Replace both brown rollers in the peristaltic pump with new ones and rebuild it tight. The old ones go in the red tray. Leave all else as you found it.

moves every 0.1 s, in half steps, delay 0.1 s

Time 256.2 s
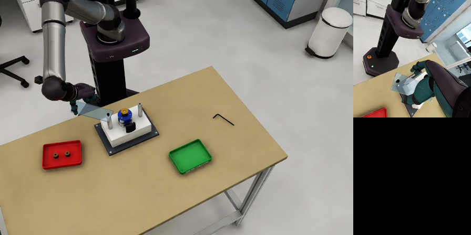C552 R426766472500600500548500588074t515502625i524591625m507591625r490541566l478540559e404691530

R500500503
hold
hold
hold
R501500504
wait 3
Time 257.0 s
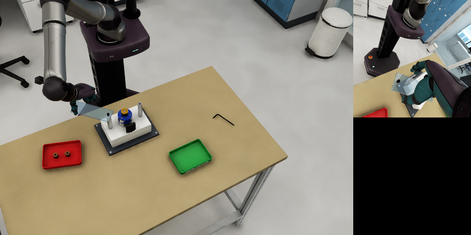C552 R426766473499600500547500588074t515502625i524591625m507591625r490541566l478540559e405691530

R501512501
R501526501500498500500
R501534501
R500532503
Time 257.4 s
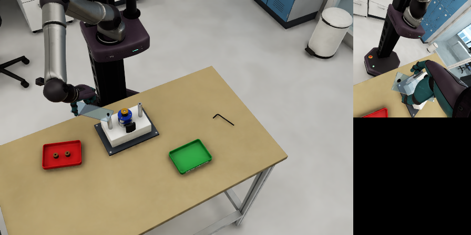C552 R426770472499600500547500588074t515502625i524591625m507591625r490541566l478540559e404692529

R500522503
hold
hold
hold
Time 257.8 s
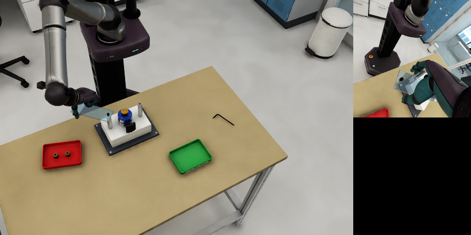C552 R426772473499600500547500588074t515502625i524591625m507591625r490541566l478540559e404693528

hold
Rt500504500i500494500m500495500
hold
Rt500504500i500494500m500495500
Rt500504500i500494500m500495500
Ri500494500m500495500
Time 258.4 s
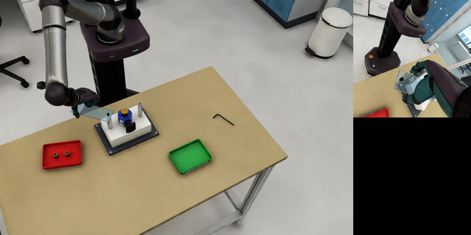C552 R426772473499600500547500588064t515506625i524584625m507586625r490541566l478540559e404693528

Rt500504500i500495500m500495500
Rt500504500i500495500m500495500
Rt500504500i500495500m500499500
Rt500499500i500499500m500501500
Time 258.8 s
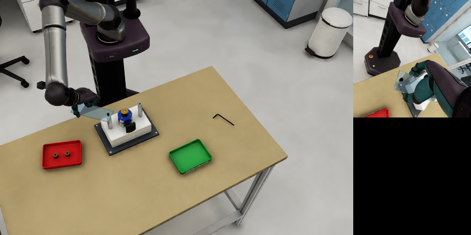C552 R426772473499600500547500588055t515509625i524577625m507581625r490541566l478540559e404693528

Rt501506500i500498500m500497500
Rt501513499i499495500m500493499r500500497l501500498
Rt501519498i499492499m499491498
R501500507500508500500t501517498r500500497l501500497
R507498518500520500500t501518498i499489498m499489498r500500497
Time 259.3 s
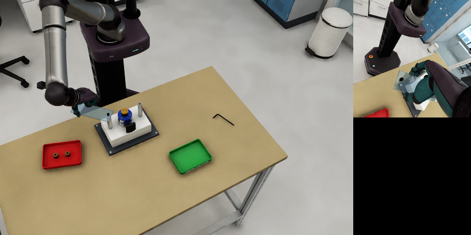C552 R426772473499600500547500588052t515512624i523577625m506580625r490541563l479540557e404693529

R511498528500532500500l500500498
R517496537500542500500r500500497l500500498
R523496542500550500500m500490498l500501498
R528496545500558500500i499491499r499500497l500501498
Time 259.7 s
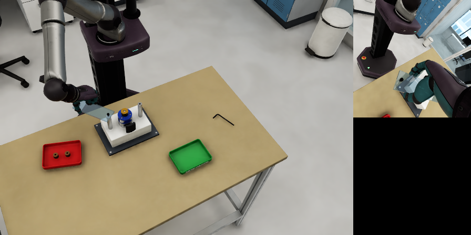C552 R428772477499600500564500577052t514511625i523577625m506580625r491540560l479540554e403688534

R534494545499562499500
R540494545499566499500t502519498r500501498l500501498
R545494542500568500500
R551494539500570500500
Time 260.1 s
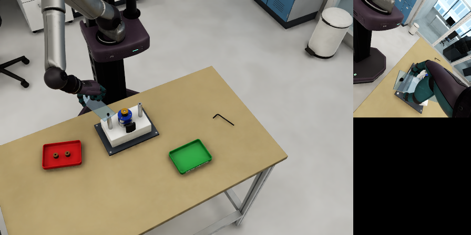C552 R435771484499600500587501550052t514511625i523577625m506580625r490541557l478541552e404680545

R555494535500574500500r500501499
R559494531499576499500
R564492524499578499500
R567494518499578499500
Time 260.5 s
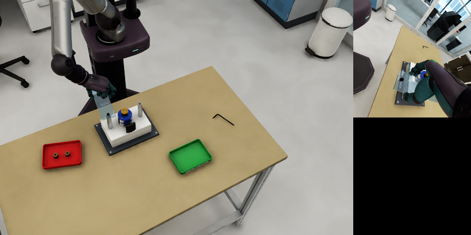C552 R445771490499600501600501505052t514511625i523577625m506580625r490542556l478541551e410672556

R569494510499578499500
R568494503499578499500
R568494494499576499500
R565494488499576499500
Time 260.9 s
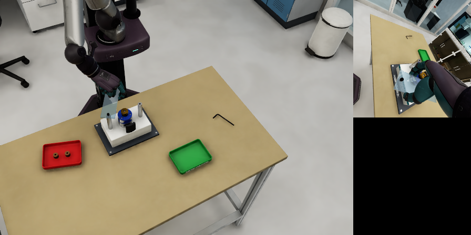C552 R455770490500600501595501467052t514511625i523577625m506580625r490542556l478541551e420666565

R564494481499574499500
R558494476499572499500
R554496472500568500500
R547496467499566501500
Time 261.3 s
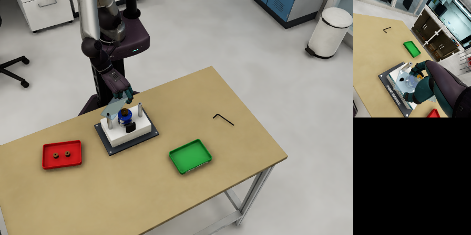C552 R465770486500600502574501433052t514511625i523577625m507580626r490542556l478541551e429663570

R542498466499562501500
R538496465497558500500t504518498r499501499
R532496465497554500500
R528496466497548500500
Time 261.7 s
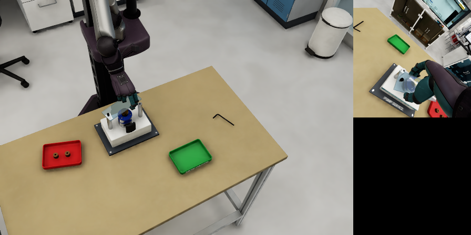C552 R471770481500600502548502412052t514511625i523577625m507580626r490543556l478542551e436663569

R521496473497538500500
R511496483499524499500
hold
hold
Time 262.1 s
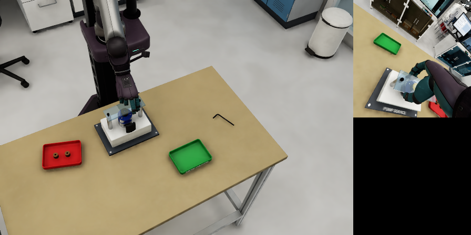C552 R474770477501600501533501405052t515511625i523577625m506580626r490543556l478542551e441663568

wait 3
R499498501
R499500501
R499502501
R499504501
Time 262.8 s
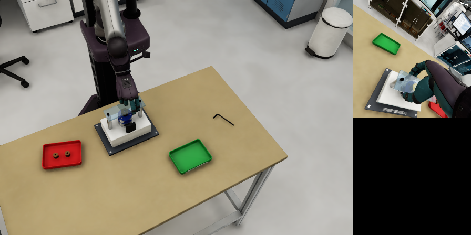C552 R474770477501600501532501405052t515511625i523577625m506580626r490543556l478542551e441663567

hold
R499504504
R499504504
hold
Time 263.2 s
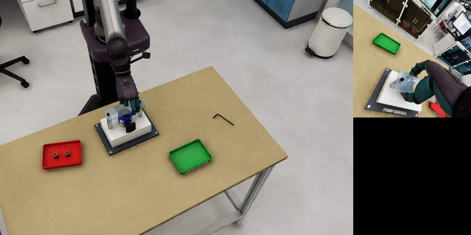C552 R474770477501600501532501405052t515511625i523577625m506580626r490543556l478542551e441663567

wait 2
R499500504t502514499i500493499m500492499
Rt501505500i500497500m500497500
Rt500499500i500501500m500501500
Rt500497500i500503500m500503500
Rt500495500i500505500m500505500
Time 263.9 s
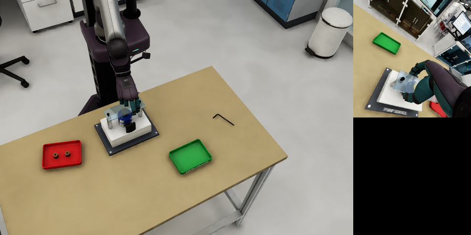C552 R474771477501600501532501405055t514510625i523578626m506582626r490543556l478542551e441663567

Rt501493500i500511500m500508500r500498504l500499502
Rt500497500i500508500m500505500r500499504l501498505
Rr500500505l500499504
Rt500501500r500499505
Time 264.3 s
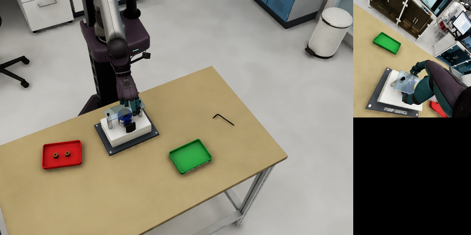C552 R474771477501600501532501405069t515505625i524588626m507589626r490542560l478540555e441663567

Rr500500503l500500502
Rr500500502
Rr500500502l500500502
hold
Rl501500501
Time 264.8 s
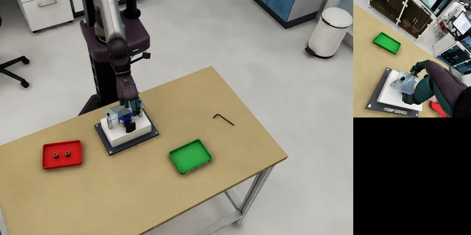C552 R474771477501600501532501405068t515505625i524588626m507589626r490540566l479540559e441663567

Rr500499501l501500501
hold
Rl500499501
R497498500
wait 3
R499488501
R499478501
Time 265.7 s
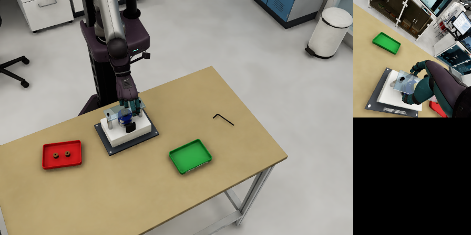C552 R474771477501600501532501405068t515505625i524588626m507589626r490540566l478539559e441663567

R499470501
R499470501
hold
R499488501
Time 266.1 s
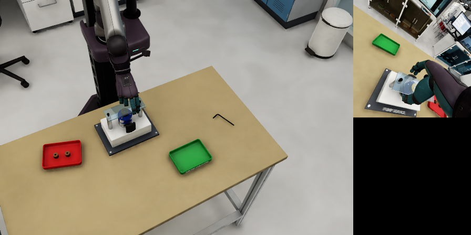C552 R474767477500600501532501405068t515505625i524588626m507589626r490540566l478539559e441663570

hold
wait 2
Rm500500499
Rt500498500i499503500m499494498
Rt500493500i496508500m498477490
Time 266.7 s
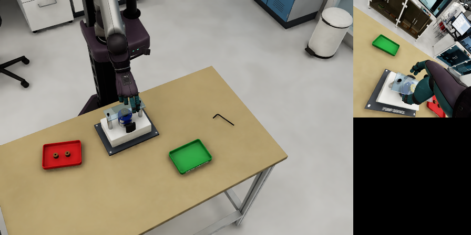C552 R474766477501600501532501405068t515505625i523589626m506587625r490540566l478539559e441662570

Rt500487499i494513499m499463473
Rt500486498i493513498m500465460
Rt500490498m502481463
hold
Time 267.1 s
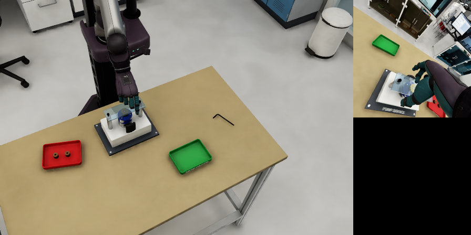C552 R474766477501600501532501405070t515490623i516605624m506544583r490540566l478539559e441662570

Rm501499492
Rm500500497
hold
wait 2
R501500504500480500500t500515501i500489501
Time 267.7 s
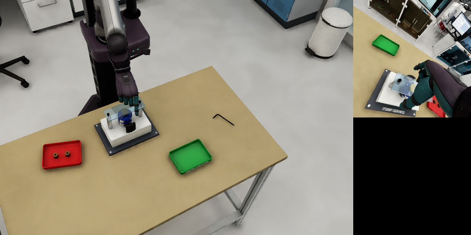C552 R474766477501600501532501405072t515488623i515606624m506544574r490540566l478539559e441662570

R504500504500458500500t500518498i500489502
R506500506500438500500t500516494i500487499
R509498506499424499500t501513486i500488490
R510496507499416499500t501510486i500488485
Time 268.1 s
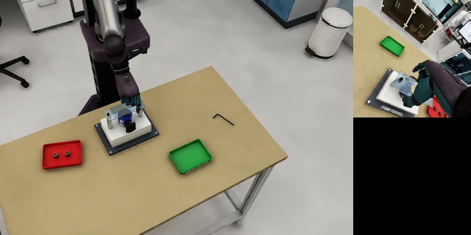C552 R475766477500600502552502415044t515508619i515590624m506544574r490540566l478539559e435663567

R510496504499410499500t501512490i501490485
R510496504499408499500t501512495i501490492
R507498504499408499500t501511498i501489497
R506498506500408497500t501509500i501488500
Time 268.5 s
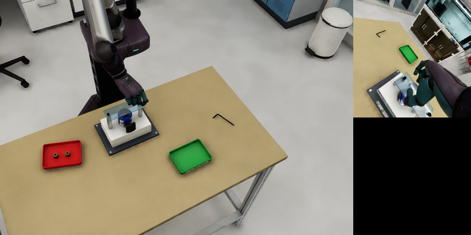C552 R477766478499600501590501456019t517525606i517572608m506544574r490540566l478539559e426667557

R506498506501408499500t500497500i500499499
R506500506501408499500t499493500i500499500
R506500506500408500500t500499500i500497500
R506500506500408500500
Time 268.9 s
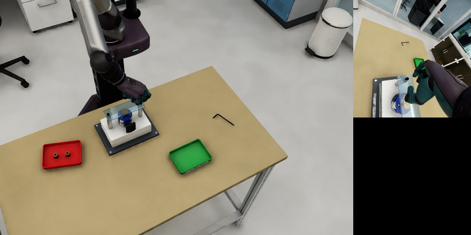C552 R478766479499600501600500506018t516523606i517567608m506544574r490540566l478539559e420674545

R509500506500408500500t501504500
R509500506500408500500t500504500
R510500507500410500500t500502499i500497499
R510498507500410500500t500501500i500499500
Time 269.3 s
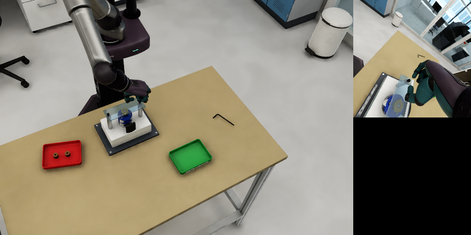C552 R479766479500600500587500549012t517528607i517565608m506544574r490540566l478539559e419682533

R511498508501410501500t500501499i500497499
R510498507501420501500t500501500i500501500
R509500506501446501500t500501500i500501500
R504504504
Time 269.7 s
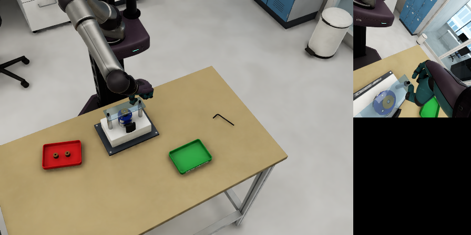C552 R481766480500600500555500584010t517529606i518564608m506544574r490540566l478539559e424688524

R500512503
R500520503500496500500
R499528501
R499528501
